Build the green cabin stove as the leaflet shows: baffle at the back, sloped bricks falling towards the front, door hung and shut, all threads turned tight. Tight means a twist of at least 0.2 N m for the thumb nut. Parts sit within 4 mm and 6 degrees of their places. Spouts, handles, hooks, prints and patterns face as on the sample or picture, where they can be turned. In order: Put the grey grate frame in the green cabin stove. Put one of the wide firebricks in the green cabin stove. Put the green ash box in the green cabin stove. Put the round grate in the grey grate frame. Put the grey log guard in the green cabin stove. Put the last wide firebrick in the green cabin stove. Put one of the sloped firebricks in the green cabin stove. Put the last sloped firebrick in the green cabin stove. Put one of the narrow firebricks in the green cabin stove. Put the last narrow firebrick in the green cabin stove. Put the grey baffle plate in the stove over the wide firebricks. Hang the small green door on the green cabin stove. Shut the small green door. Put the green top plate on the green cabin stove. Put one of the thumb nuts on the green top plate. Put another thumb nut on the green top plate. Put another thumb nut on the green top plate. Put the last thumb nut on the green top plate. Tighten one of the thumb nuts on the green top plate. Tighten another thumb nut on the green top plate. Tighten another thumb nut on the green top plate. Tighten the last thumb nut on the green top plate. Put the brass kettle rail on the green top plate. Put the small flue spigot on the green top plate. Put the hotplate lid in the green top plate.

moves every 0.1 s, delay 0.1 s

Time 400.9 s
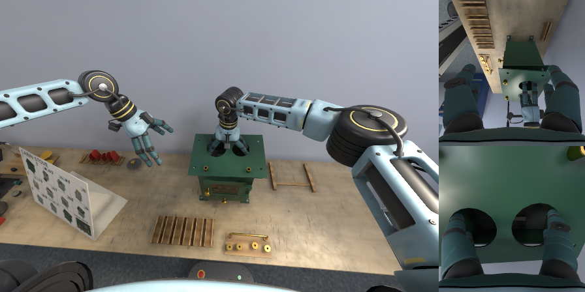C550 R508626343498600499400498504111t517418624i519566633m481566632r481420625e568557296 L453602328537593499505500600112t518565631i519434631m481434631r481566631e386543267

hold
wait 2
R501496498501500497500
R501496498501500496500 L502498498
L502498497
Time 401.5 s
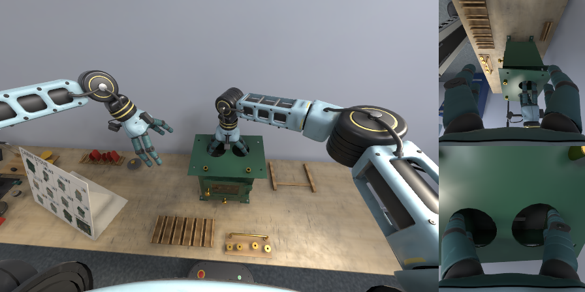C550 R508627343498600499400498505111t517418624i519566633m481566632r481421625e568557295 L453602327537593499505500600112t518565631i519434631m481434631r481566631e386543267

R501497498501501496500
hold
hold
hold
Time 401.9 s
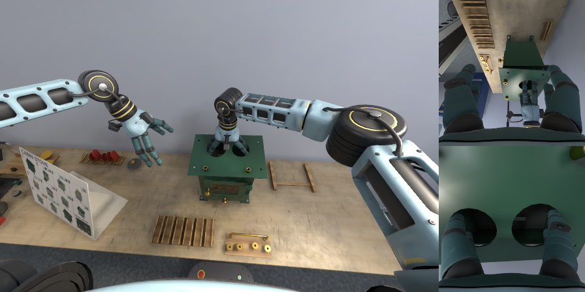C550 R508626343499600500400499505111t517418624i519566633m481566632r481421626e568557296 L454602327537593499505500600112t518565631i519434631m481434631r481566631e386543267

hold
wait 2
R502499499498499499500
R501501501496499500500
R501501502496499501500
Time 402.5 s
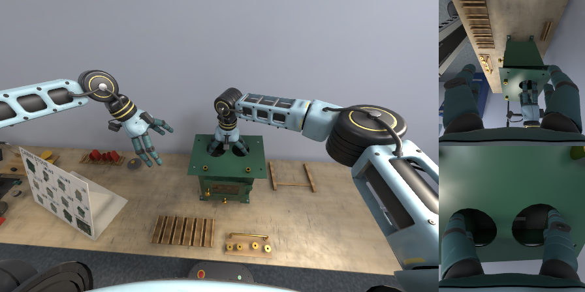C550 R508627343499600499400499505111t517419624i519567632m481566632r481421626e568557296 L454602327537593499505500600112t518565631i519434631m481434631r481566631e387543267

R500500501496500501500
R500499500
hold
R501494497499500500500
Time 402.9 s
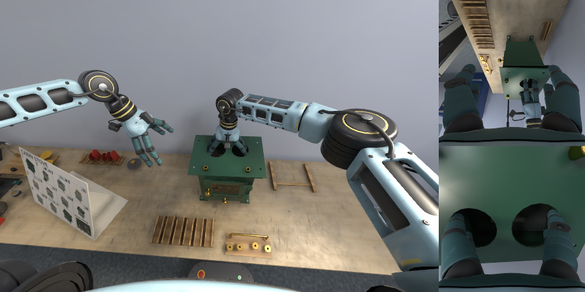C550 R508629344497600495400497505111t517418624i519566633m481566632r481420625e566559295 L454602327537593498505500600112t518565631i519434631m481434631r481566631e387543267

hold
hold
hold
hold
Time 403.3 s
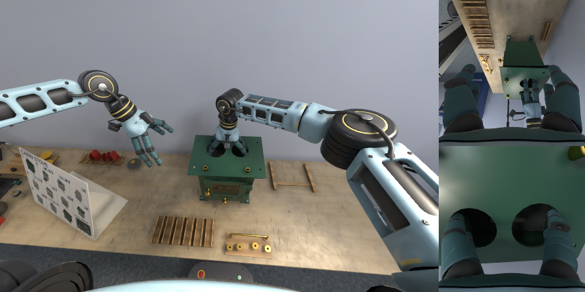C550 R508629344497600495400497505111t517418624i519566633m481566632r481420625e566559295 L454602327537593499505500600112t518565631i519434631m481434631r481566631e386543267

hold
R501494497
R501495497
R501497497
R501499497
R501501497
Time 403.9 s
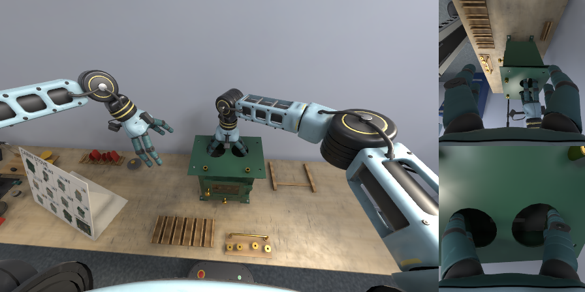C550 R508629343497600495400497505111t517418624i519566633m481566632r481420625e566559295 L454602327537593498505500600112t518565631i519434631m481434631r481566631e386543267

R502501497
R502500497
R502500497
R501500497
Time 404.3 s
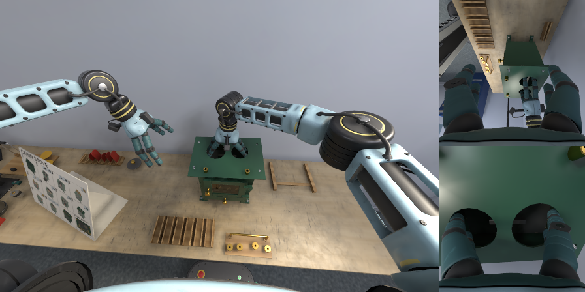C550 R508631343497600495400497505111t517418624i519566633m481566632r481420625e566560295 L454602327537593498505500600112t518565631i519434631m481434631r481566631e387543267

R501500498
R501502498499500500500
R501501498
R501500497 L501499498
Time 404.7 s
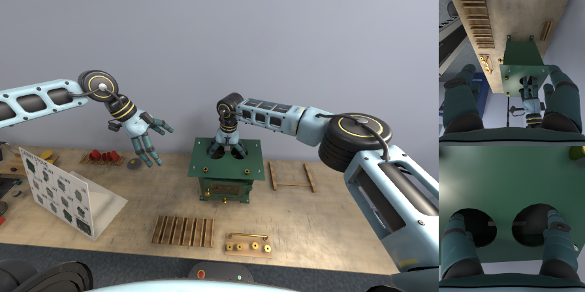C550 R508633343495600494400495505111t517418624i519566633m481566632r481421625e566561295 L454602327537593499505500600112t518565631i519434631m481434631r481566631e386543267

hold
R501498497
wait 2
Rt502501500i500495498m500495499r500517505
R501496498t502521508r500518506
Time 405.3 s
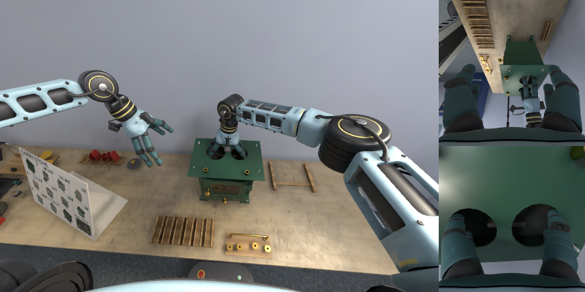C550 R508633343494600493400495505111t517418624i519566633m481566632r481421625e566562295 L454602327537593498505500600112t518565631i519434631m481434631r481566631e386543267

R501490498i500495499
R502484498i500496499m500496500r500509502
R502478498500500501500t500508501r500506500
R504470498500499501500t500512503i500482503m500480503r500519504 L504499498
